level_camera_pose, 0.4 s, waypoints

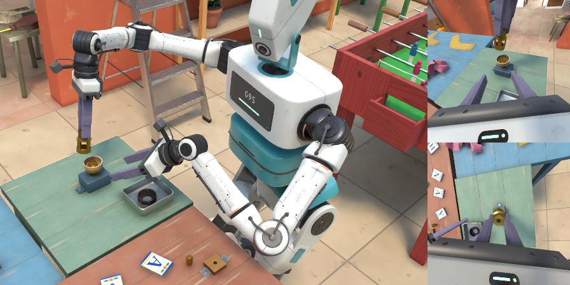R -325 860 1133, -7 97 -25, -45 20 87, 30. L -209 928 1059, -78 56 28, 34 0 94, 70. Base. Camera 1051, 4 61 79, 100 -6 0
R419715533493597475455520587030 L448732515422556528534500594070 B500500500

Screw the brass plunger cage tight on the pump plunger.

R423721530499600500456500590000 L450733513423557528534500594070 B499500500
